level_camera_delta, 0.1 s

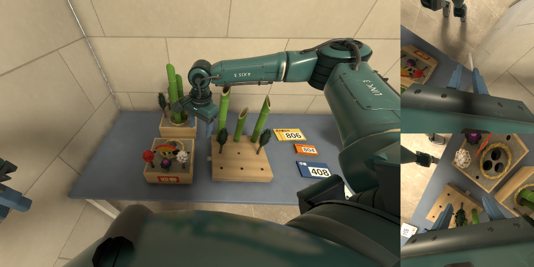R 0 386 397, -1 100 0, -75 -1 66, 68. L -350 292 91, 1 100 0, -93 1 -37, 24. Base. Head -22 46. Camera 637, 0 72 70, 100 0 0

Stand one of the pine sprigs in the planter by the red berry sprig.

R524497508500481500504 L500500500 B500500500
